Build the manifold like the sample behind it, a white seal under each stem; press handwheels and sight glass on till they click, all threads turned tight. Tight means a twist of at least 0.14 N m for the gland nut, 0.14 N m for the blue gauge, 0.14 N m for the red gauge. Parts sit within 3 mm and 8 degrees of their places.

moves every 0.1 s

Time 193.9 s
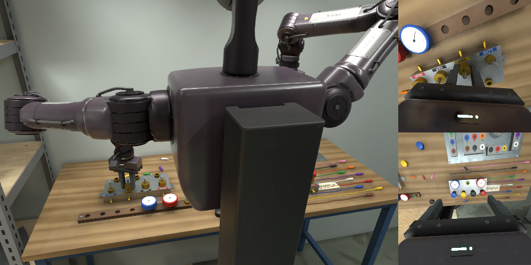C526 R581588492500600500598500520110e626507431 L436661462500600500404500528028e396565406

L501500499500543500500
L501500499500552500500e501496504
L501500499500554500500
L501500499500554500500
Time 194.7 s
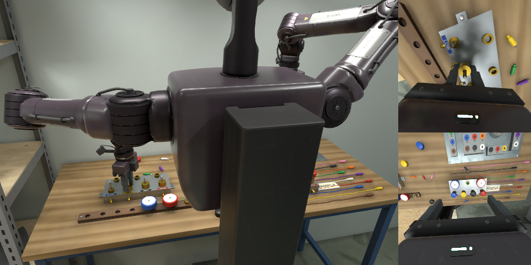C526 R581588492500600500598500520110e626507431 L435661462500600500532500595028e396562407

L501500499500554500500
L501500498500554500500
L501500498500554500500
L501500498500554500500e501494504
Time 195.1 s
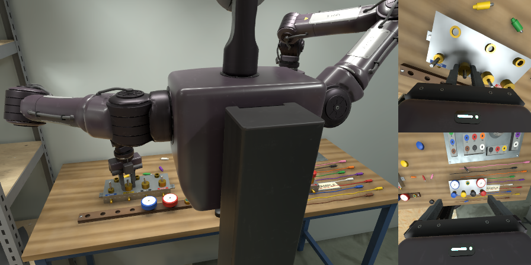C526 R581588492500600500598500520110e626507431 L436661462500600500591500541028e396560408

L501500498500554500500
L501500498500554500500
L501500498500554500500
L500500498500554500500e503494505
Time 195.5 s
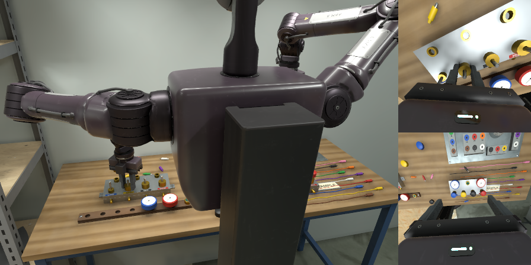C526 R581588492500600500598500520110e626507431 L436661462500600500592500461028e396558409

L500500498500554500500
L500500498500553500500
L500500498500554500500
L500500498500554500500e503493506
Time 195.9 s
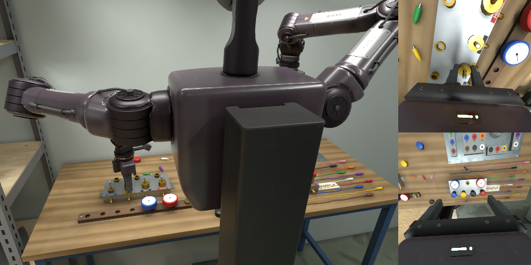C526 R581588492500600500598500520110e626507431 L436661462500600500534500406028e397556410

L500500499500552500500
L500500499500541500500
L500500499500529500500
L500500499500516500500
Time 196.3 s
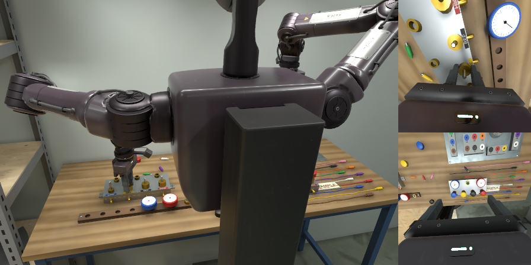C526 R581588492500600500598500520110e626508431 L436661462500600500482500402029e397553412

hold
hold
L500500499500501500510
L500500499500501500509
hold
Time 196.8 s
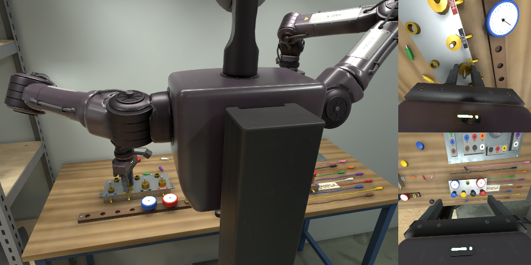C526 R581588492500600500598500520110e626507431 L436661462500600500480500402034e397553412

hold
L500499499501501500500
hold
hold
